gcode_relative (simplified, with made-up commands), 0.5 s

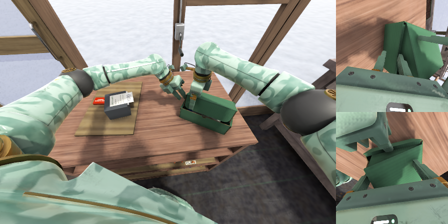R 574 45 110, 5 0 -100, 100 -8 5, 110. L 585 113 81, 11 -60 -79, -18 -80 58, 33. Base. Camera 166 27 502, 57 22 -79, 37 -93 0

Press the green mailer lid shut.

T1 G91 G1 X-14.0 Y1.5 Z-0.2 A0.0 B2.0 C-0.1 S110.0
T2 G91 G1 X0.0 Y0.0 Z0.0 A0.0 B0.0 C0.0 S30.4
